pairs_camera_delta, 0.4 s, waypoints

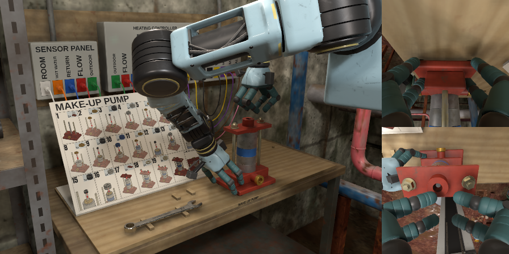R 184 -36 953, 0 96 28, 83 -16 54, 19, tips 19 -17 108, 19 17 109, -19 17 109, -19 -17 109. L 104 154 973, 44 71 54, -59 -23 78, 73, tips 19 45 131, 19 -45 131, -19 -38 132, -19 37 133. Base. Camera 464, 0 -96 -28

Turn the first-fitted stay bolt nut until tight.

R: position x=-50 y=+25 z=-31 rotation rx=+0.3 ry=-6.0 rz=-1.5 grip=+1 thumb thumb_x=+0 thumb_y=+0 thumb_z=+1 index index_x=+0 index_y=+1 index_z=+0 middle middle_x=+0 middle_y=+0 middle_z=+0 ring ring_x=+0 ring_y=+0 ring_z=+0 | L: position x=+0 y=+0 z=+0 rotation rx=-0.3 ry=+0.3 rz=+0.2 grip=+1 thumb thumb_x=+0 thumb_y=+0 thumb_z=+0 index index_x=+0 index_y=+0 index_z=+0 middle middle_x=+0 middle_y=+19 middle_z=-2 ring ring_x=+0 ring_y=-19 ring_z=-3 | base forward=+0 left=+0 turn_left=+0.0
